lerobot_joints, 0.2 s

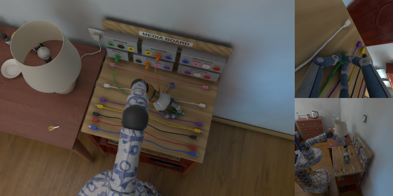R joints 6 64 8 82 116 -69 25, 548 -195 799, -17 -76 -63, -92 -11 38, 6, tips 0 -13 146, 4 3 142, -12 9 146. Torso joints 523. Base. Camera 92 -105 2248, 33 4 -94, 12 -99 0
{"j1.pos": 5.5, "j2.pos": 63.6, "j3.pos": 7.7, "j4.pos": 82.1, "j5.pos": 116.5, "j6.pos": -69.1, "j7.pos": 25.4, "grip.pos": 4, "thumb_x.pos": 0.0, "thumb_y.pos": -13.2, "thumb_z.pos": 145.5, "index_x.pos": 4.4, "index_y.pos": 3.3, "index_z.pos": 141.8, "middle_x.pos": -11.6, "middle_y.pos": 8.8, "middle_z.pos": 146.3, "t1.pos": 523.4, "forward.pos": 0.0, "left.pos": 0.0, "turn_left.pos": 0.0}

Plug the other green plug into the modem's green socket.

{"j1.pos": 5.6, "j2.pos": 63.7, "j3.pos": 7.7, "j4.pos": 82.1, "j5.pos": 116.5, "j6.pos": -69.0, "j7.pos": 25.3, "grip.pos": 0, "thumb_x.pos": 0.0, "thumb_y.pos": -6.2, "thumb_z.pos": 142.5, "index_x.pos": 4.4, "index_y.pos": 3.3, "index_z.pos": 142.8, "middle_x.pos": -2.3, "middle_y.pos": -2.2, "middle_z.pos": 139.9, "t1.pos": 523.4, "forward.pos": 0.0, "left.pos": 0.0, "turn_left.pos": 0.0}
